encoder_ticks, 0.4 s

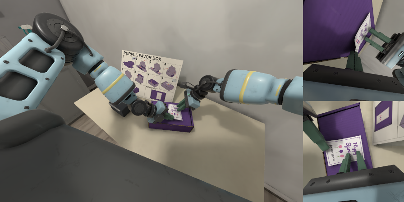R joints 120 11 -127 71 -39 47 109, 549 -5 97, -11 45 -89, 97 24 0, 19. L joints 129 23 -146 116 138 23 63, 464 24 103, 34 -74 -58, 43 -42 80, 0. Torso joints 444. Base. Head 20 50. Camera 165 27 573, 60 22 -77, 34 -94 0
3409,2177,608,2856,1603,2579,3289,19,3511,2310,381,3366,3616,2311,2762,0,444,0,0,2048,2277,2616

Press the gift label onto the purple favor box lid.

3393,2173,607,2845,1600,2572,3282,19,3508,2312,385,3364,3613,2312,2764,14,444,0,0,2048,2276,2616
